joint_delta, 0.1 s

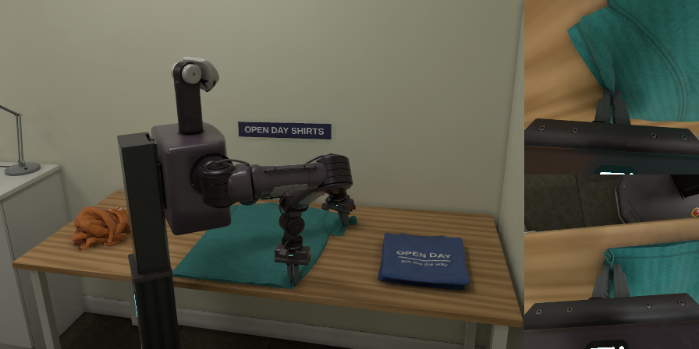R joints 92 14 -126 110 -56 -10 128, 340 -46 14, 0 0 -100, -82 58 0, 6. L joints 40 4 -3 49 4 -72 19, 701 280 17, 28 11 -95, -39 92 -1, 4. Torso joints 719. Base. Camera -227 -1483 938, 30 89 -33, 94 -33 -5

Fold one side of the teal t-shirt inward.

R501500502505498500504501 L491503496529512478508497 B500500500
